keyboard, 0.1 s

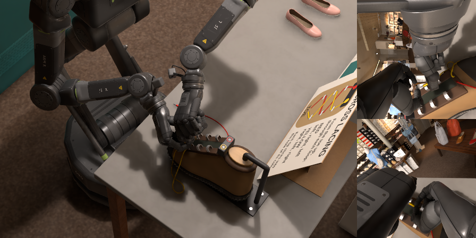R 90 1453 878, 91 35 -22, -29 19 -94, 0, tips 18 37 106, 19 52 108, 7 44 64, -10 43 58, -22 41 53. L 100 1417 868, 49 71 -51, 65 9 75, 6, tips 18 -32 106, 18 -62 108, 6 -44 71, -10 -39 64, -22 -39 58. Base. Camera 1591, 3 84 55, 100 -3 0

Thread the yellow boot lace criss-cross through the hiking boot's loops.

R> f1 w6 i2 q1 j6 L> d9 r1 w7 i1 e1 j5
